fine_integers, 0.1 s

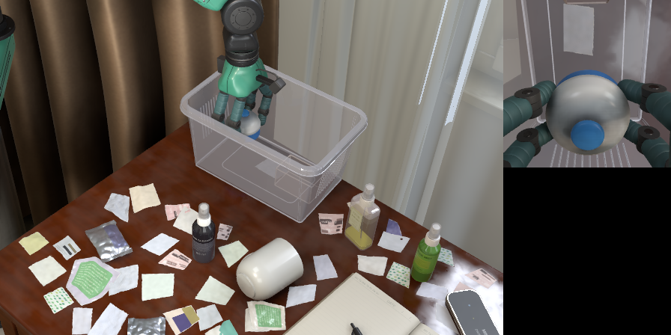R 82 622 89, 5 6 -100, 76 -65 0, 48, tips 19 -32 147, 18 32 147, -18 33 146, -18 -32 146. Camera 1154 497 1014, -71 10 -69, 9 99 5
8217,62198,8871,-28256,-12948,-1044,4772,1894,-3175,14676,1842,3197,14661,-1842,3274,14642,-1842,-3176,14625

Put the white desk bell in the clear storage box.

8261,62219,4888,-28231,-12937,-1108,3317,1847,-2268,14502,1842,1797,14373,-1842,1874,14398,-1842,-1784,14326
